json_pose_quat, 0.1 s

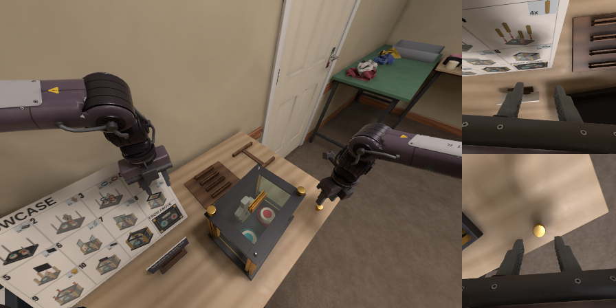R 469 -322 80, 0 0 -100, 35 -94 0, 44. L 408 230 217, -1 0 -100, 57 -82 0, 44. Base. Head 3 46. Camera 137 3 641, 70 4 -72, 5 -100 0
{"right": {"position": [0.469, -0.322, 0.080], "rotation": [0.002, -0.984, -0.180, 0.002], "gripper": 0.044}, "left": {"position": [0.408, 0.230, 0.217], "rotation": [0.000, -0.954, -0.299, 0.003], "gripper": 0.044}, "base": [0.000, 0.000, 0.000], "head": [0.051, 0.797]}

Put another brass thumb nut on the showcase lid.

{"right": {"position": [0.469, -0.322, 0.071], "rotation": [0.001, -0.976, -0.216, 0.000]}, "left": {"position": [0.408, 0.231, 0.217], "rotation": [0.000, -0.954, -0.298, 0.003]}, "head": [0.054, 0.797]}
